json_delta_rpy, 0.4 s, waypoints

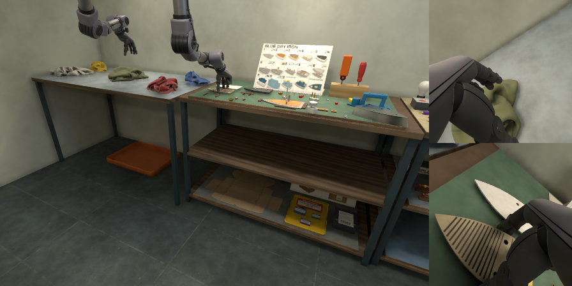R 482 -276 808, 0 0 -100, 98 -18 0, 86, tips 15 -3 125, 25 96 127, 5 100 125, -11 40 66, -27 37 60. L 592 425 985, 0 0 -100, -100 0 0, 96, tips 15 12 123, 26 -105 124, 5 -106 125, -16 -106 122, -40 -102 103. Base. Camera -929 -660 1141, 86 26 -43, 29 -96 1

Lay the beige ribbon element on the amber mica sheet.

{"right": {"position": {"x": -0.1, "y": 0.0, "z": 0.0}, "grip": 0.78, "thumb": {"thumb_x": -0.2, "thumb_y": 10.9, "thumb_z": 0.9}, "index": {"index_x": 0.6, "index_y": 2.9, "index_z": -1.0}, "middle": {"middle_x": 0.0, "middle_y": -5.6, "middle_z": 0.0}, "ring": {"ring_x": 0.0, "ring_y": 0.0, "ring_z": -2.0}, "little": {"little_x": 0.0, "little_y": 0.0, "little_z": -2.0}}, "base": {"forward": 0.0, "left": 0.1, "turn_left": 0.0}}
